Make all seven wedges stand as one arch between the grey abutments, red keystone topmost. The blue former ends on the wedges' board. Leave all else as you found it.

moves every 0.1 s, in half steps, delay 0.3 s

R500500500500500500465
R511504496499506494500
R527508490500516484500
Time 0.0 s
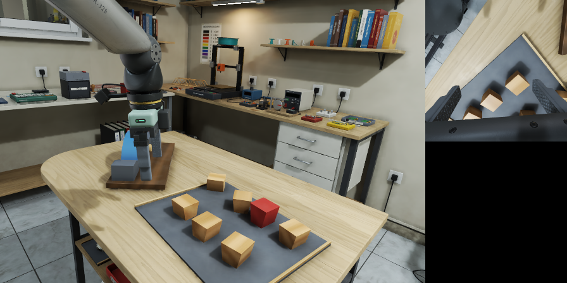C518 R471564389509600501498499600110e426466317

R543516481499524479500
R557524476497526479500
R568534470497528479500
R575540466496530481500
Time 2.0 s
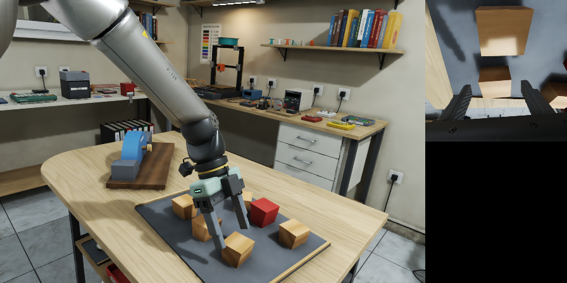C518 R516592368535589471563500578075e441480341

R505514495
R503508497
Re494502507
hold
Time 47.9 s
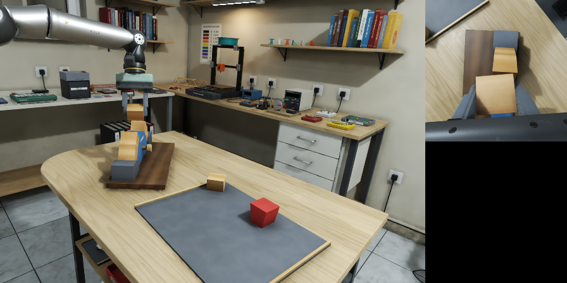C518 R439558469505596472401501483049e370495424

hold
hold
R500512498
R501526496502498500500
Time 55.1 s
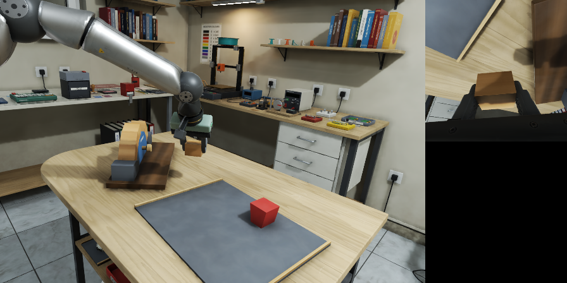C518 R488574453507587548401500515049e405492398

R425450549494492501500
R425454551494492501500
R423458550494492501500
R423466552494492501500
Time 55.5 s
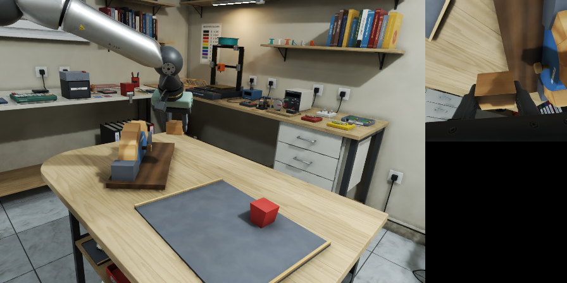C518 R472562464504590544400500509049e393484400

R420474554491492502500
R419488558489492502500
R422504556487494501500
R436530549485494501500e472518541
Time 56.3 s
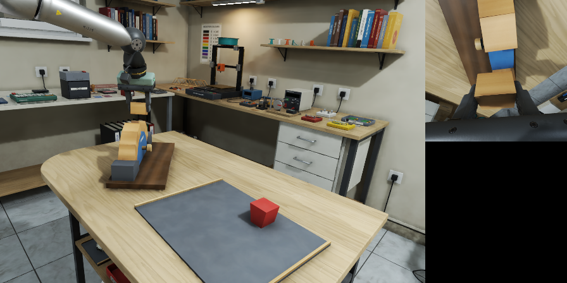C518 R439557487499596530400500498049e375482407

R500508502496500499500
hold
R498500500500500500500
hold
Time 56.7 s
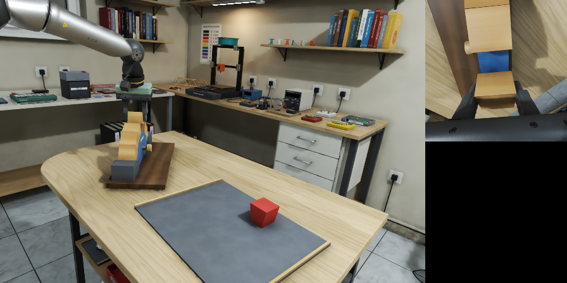C518 R436565489498598521400500494049e375487414

hold
R502510500
R502522502
R501526504
R501520504
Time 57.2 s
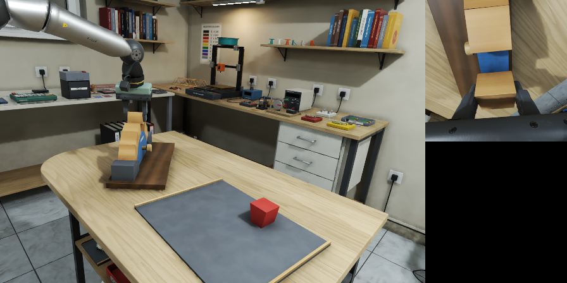C518 R436565489499598520400500494049e374487415

R502514502
R500510500
hold
R500502500500500500526
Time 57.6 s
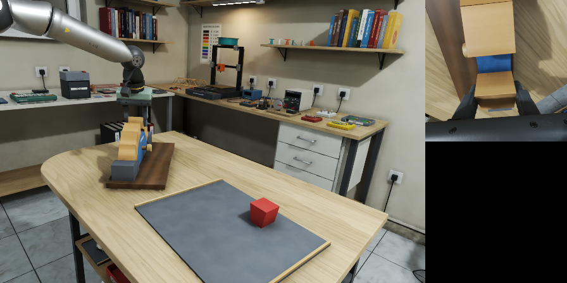C518 R436569490499598520400500494049e375489416

hold
R500500500
hold
hold
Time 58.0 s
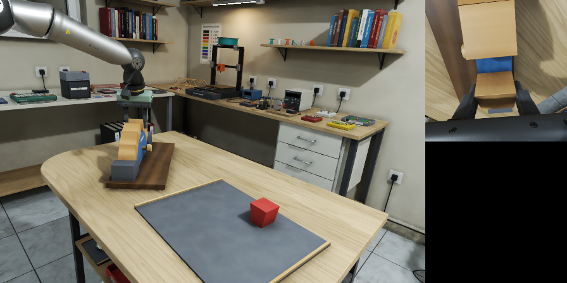C518 R436571490499598521400500494061e375489416

hold
R501476496
R504450493502498498500
R517430481506494493500
R532422468507492487500
R552436452506490483500
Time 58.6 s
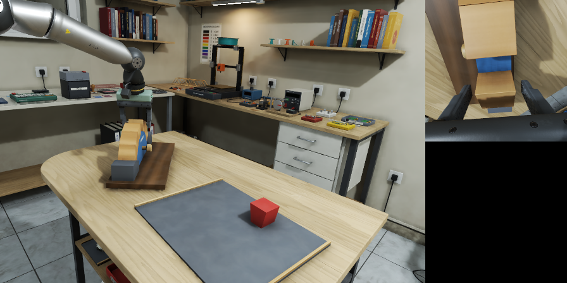C518 R436569490499598520400500494075e375489416

R571460440504490480500
R583484431501490480500
R586498429497490477500
R586512429493490476500
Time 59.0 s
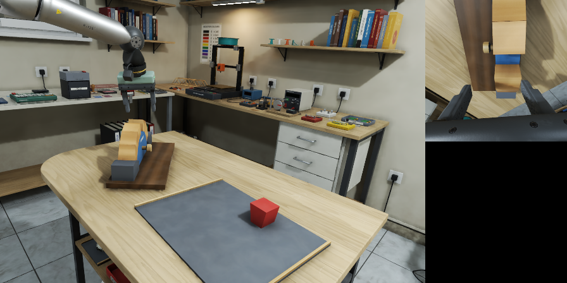C518 R443554483506597525401509489075e374482408

R586520429491490477500
R586524429486492478500
R584528429482492480500
R584530429480492481500
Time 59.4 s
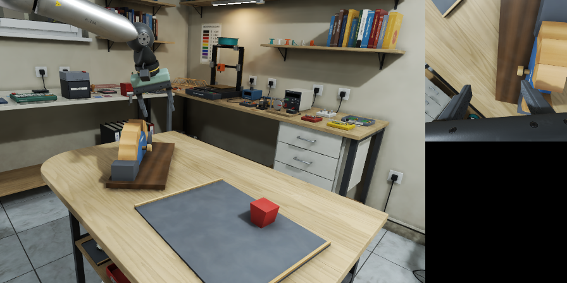C518 R460552469519595525405524482075e378479402

R581532430477492484500
R581534430474492488500
R581536430474492490500
R580536428473494492500
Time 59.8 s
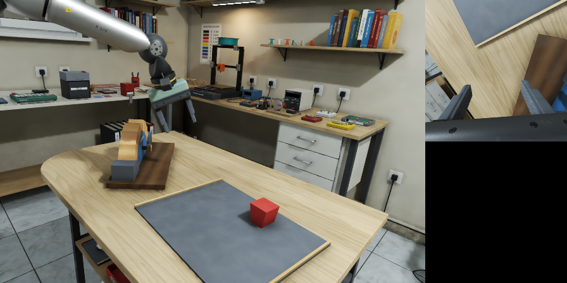C518 R481559451534593515412537470075e384482402

R578538429471494493500
R578538429470494497500
R578538429471494500500
R578540429471494502500
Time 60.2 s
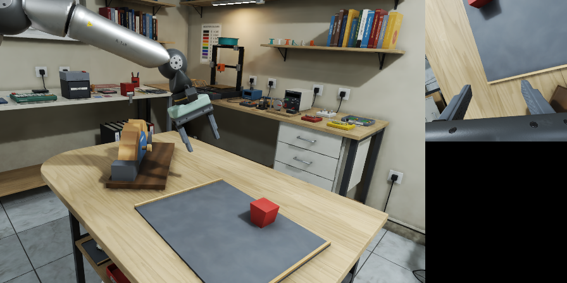C518 R499567436540591498417536457075e394489406

R573540430470494506500
R570538434470494507500
R565534439471494510500
R552528450475496511500
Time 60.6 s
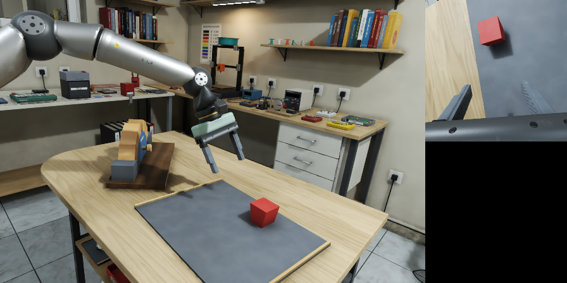C518 R517576420541589479419525446075e408503409

R537522461479496510500
R519512480488498506500
R506504493496500501500
hold
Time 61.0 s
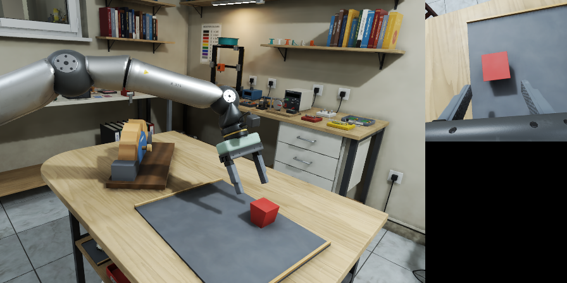C518 R531583406535585461421506440075e424521406

R500500502
hold
hold
R506520491500498500500
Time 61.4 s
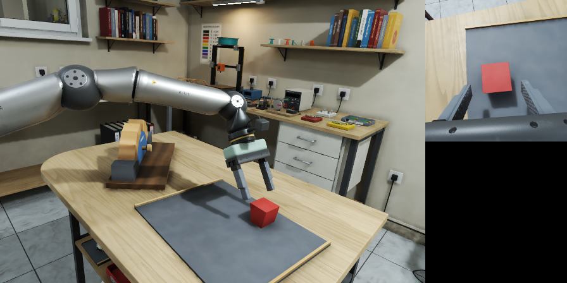C518 R533585404534584457421500439075e427526404

R513540480500496500500
R516546477
R515538481500498500491
R512530484
R509524488
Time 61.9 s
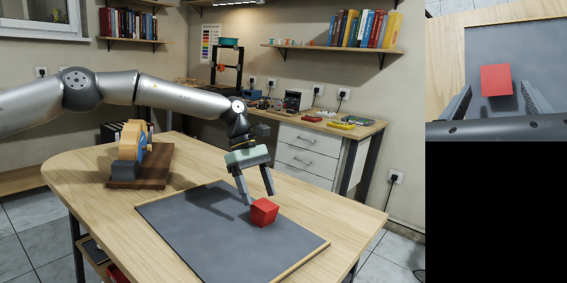C518 R534588402534584457422500438075e428527404

R506514493
R503508497
hold
hold
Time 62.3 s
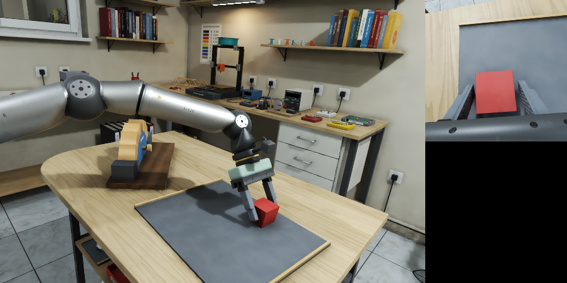C518 R538596398535584458423500437066e431531402

R500500498500500500460
R500500498500500500460
R500500500500500500460
R500500500500500500490
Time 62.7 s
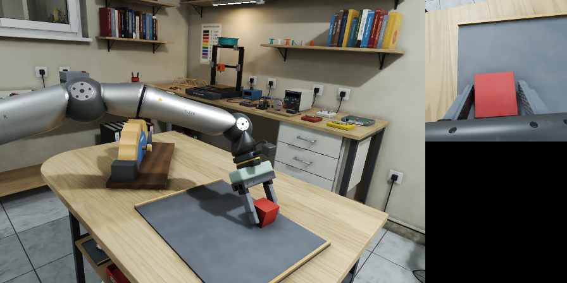C518 R538597398535584458423500437066e431532402

R500500500500500500490
R500500500500500500490
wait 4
R490482508
R480464518500496500500
R469454530502484502500
R459458538501472504500
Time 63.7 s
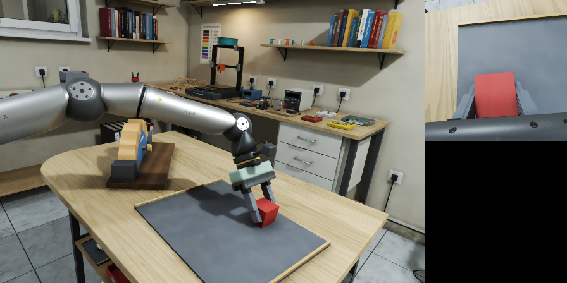C518 R538597397535584458423500437049e431532402

R451462542501466504500
R451466542501464504500
R454468541501464506500
R453470543501466504500
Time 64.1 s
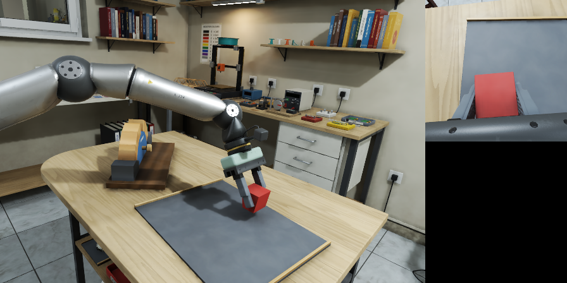C518 R531589403538585463431499428049e423519406

R453472543501466504500
R453472543501464504500
R453472543501464504500
R451472542501464504500
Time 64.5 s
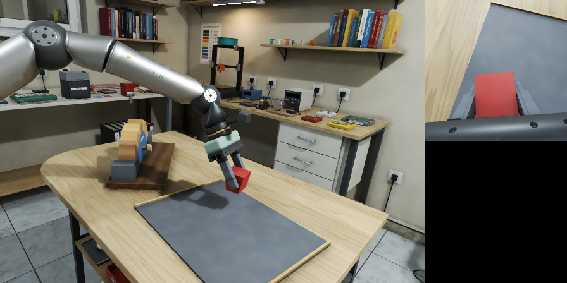C518 R521582413544586475453498412049e411503406

R451474542502464502500
R451474542502466502500
R451474544501466504500
R451476544502464502500
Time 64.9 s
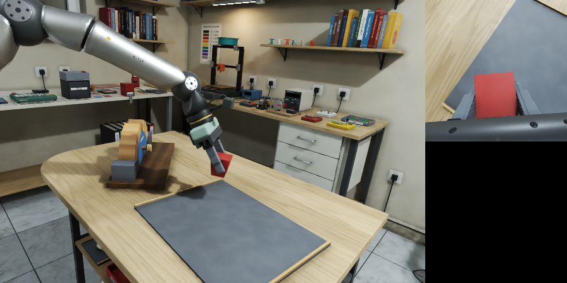C518 R510575422547588488480497402049e402492402

R449476542502464502500
R449476544502464502500
R449478544502464502500
R449478542502464502500
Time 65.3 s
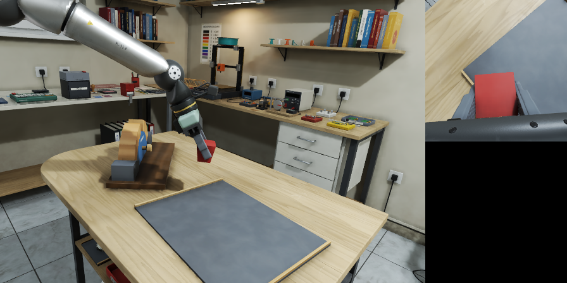C518 R500571431547588500504498400049e396483395

R449476542502464500500
R449478544502464500500
R449478544502464500500
R447480543502464500500
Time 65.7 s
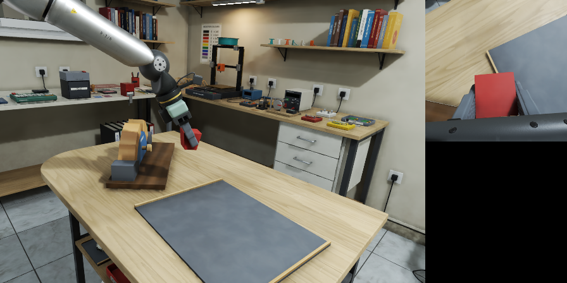C518 R489566441544589514532499405049e391478389

R447480543504464501500
R447480543504464501500
R448482541502464500500
R445482543502464498500
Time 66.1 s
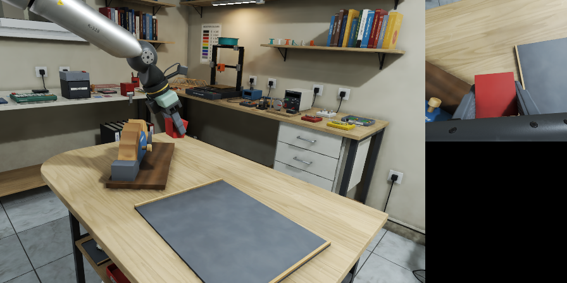C518 R476560451537589528560500420049e387474384

R445484545504464499500
R445484543504464499500
R445486543502464498500
R443488542502466498500
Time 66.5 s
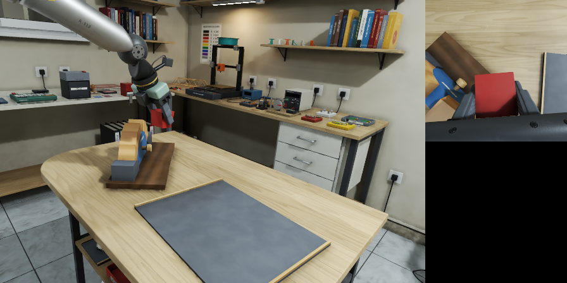C518 R463556461528588539580502440049e385472380

R445490545504466499500
R446494541504464499500
R450502538504464499500
R456508533504464499500
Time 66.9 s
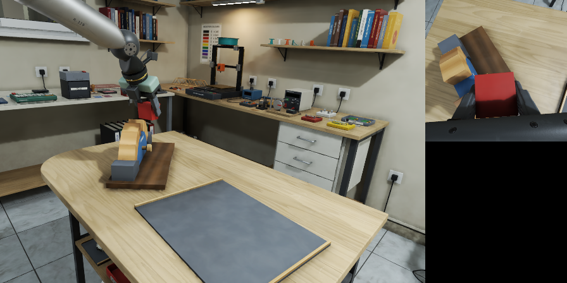C518 R451553471517586547593502464049e385472379

R466516523503466497500
R476522515503470497500
R488516509502482500500
hold
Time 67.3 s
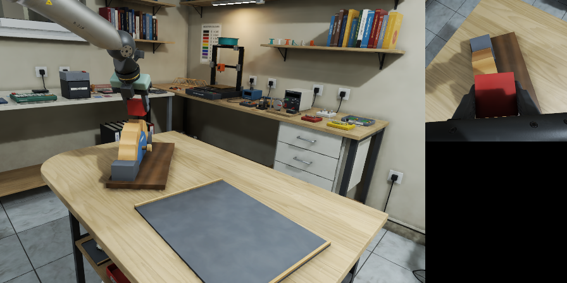C518 R440553480504585553600501491049e388473379

R500500500
hold
hold
hold
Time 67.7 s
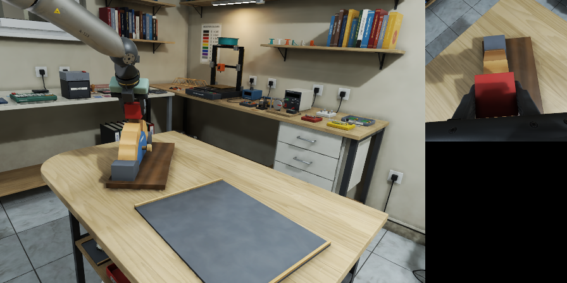C518 R436556482496584554600500506049e391475380

R500518500
R498534500500500498500
R498540500
R500536500
R502530500
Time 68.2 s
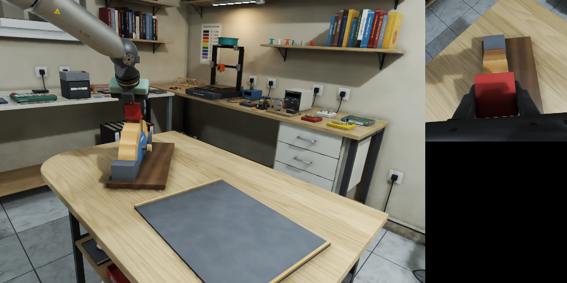C518 R436558482497584554600500506049e392475380

R500524500
R500518500
R500514498
R501508496
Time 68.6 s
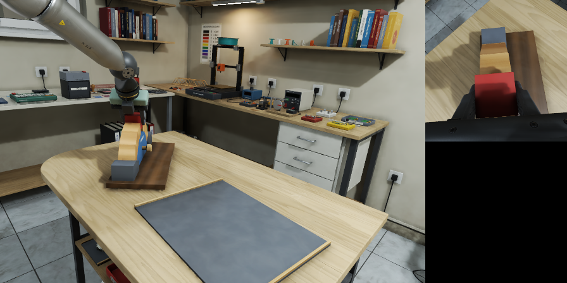C518 R436566482497584554600500506049e394477381

R500506498
hold
R500504498500500500526
hold
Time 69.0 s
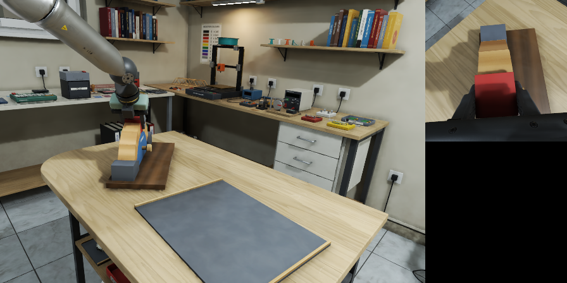C518 R436569482497584554600499506049e396478382

R500500500
hold
hold
hold
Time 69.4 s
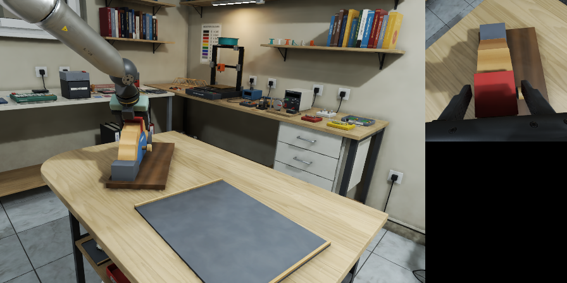C518 R436570482497584554600499506075e396478382

R499478494
R501454486498504500500
R504446482494516499500
R505450485488528497500
R505450485487534495500
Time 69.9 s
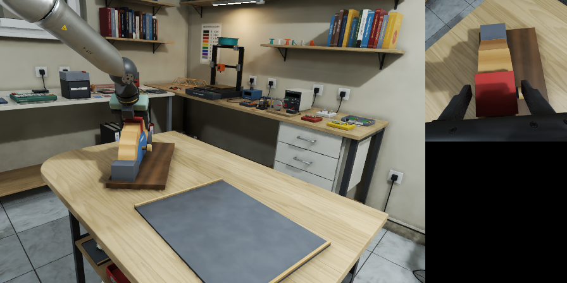C518 R436568481497584554600499506075e395477381

R506450483486534497500
R508448483486534499500
R510448484486534499500
R509448486485534501500
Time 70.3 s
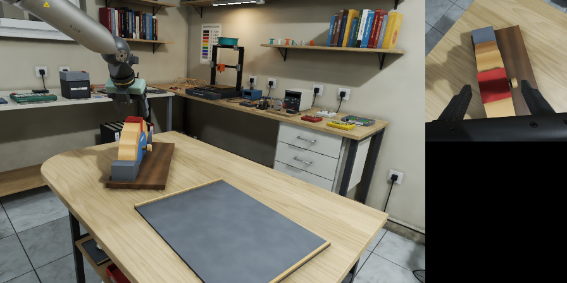C518 R437556478509587548599497487075e384472380

R511448488485534503500
R514448491487534503500
R517452496487532505500
R525464508487532505500
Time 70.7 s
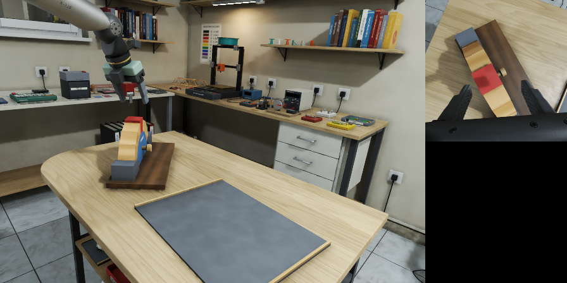C518 R439545474519591536594494465075e377470381

R531482519488534506500
R530510523490534508500
R526534522490534510500
R521548517491534510500
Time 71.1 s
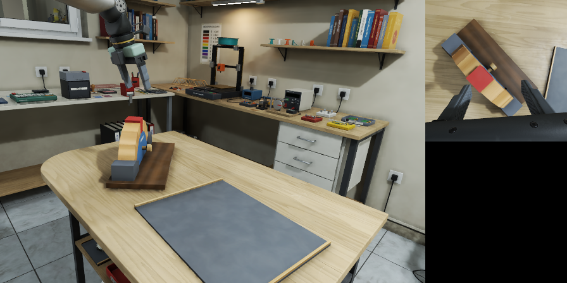C518 R444534473524595519580492440075e378472388

R513552513493534511500
R510554510495534511500
R508556508495532511480
R505554505497534512500
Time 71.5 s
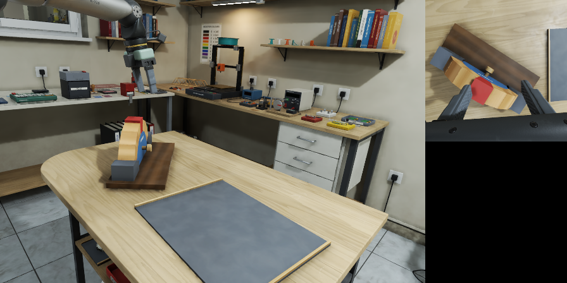C518 R449539478520598505562492422075e386481400

R502552502500534510500
R500546502502534511500
R500540502504534511500
R500536502506534512500
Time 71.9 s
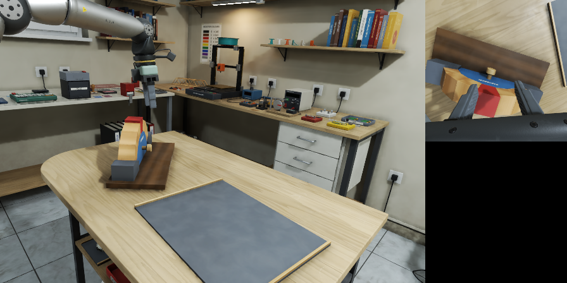C518 R451551480511599498540493408055e391489408

R498532502506532510500
R498518502503520505500
hold
hold
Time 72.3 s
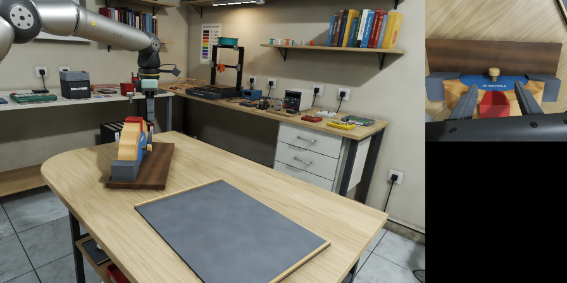C518 R451560480503600498518497402055e394493410

R500500500
R500508500
R500542500502498500500
R500576500502498500495
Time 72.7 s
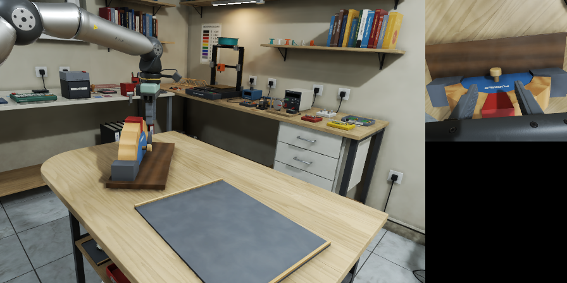C518 R450563480500600499505499400055e394493411

R500586500
R500580502500500498494
R500566502
R500552500500500500496
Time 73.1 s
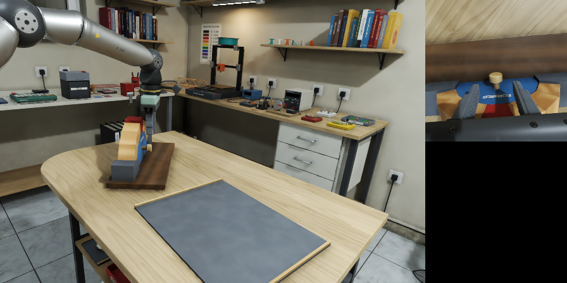C518 R450575480500600500506500400050e395494411

R500532500
R500518500
R500508500
hold
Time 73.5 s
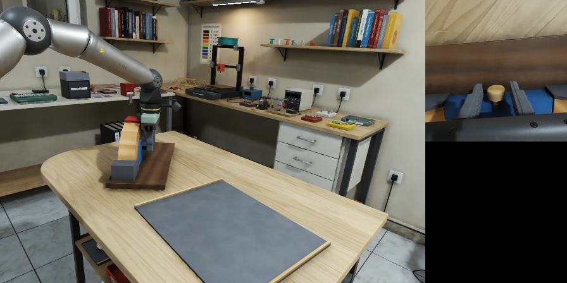C518 R450588480500600500506500400040e397498414

hold
R500500500500500500460
hold
hold
hold
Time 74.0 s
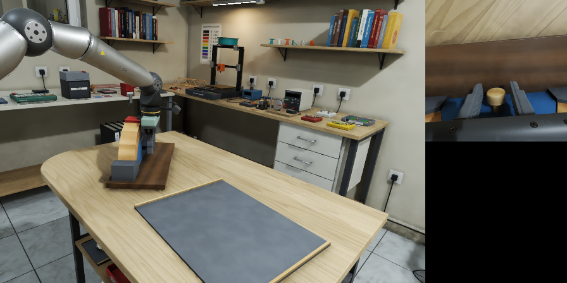C518 R450590480500600500506500400040e397499415

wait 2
R506500499
R512500501
R524500501
R534500502
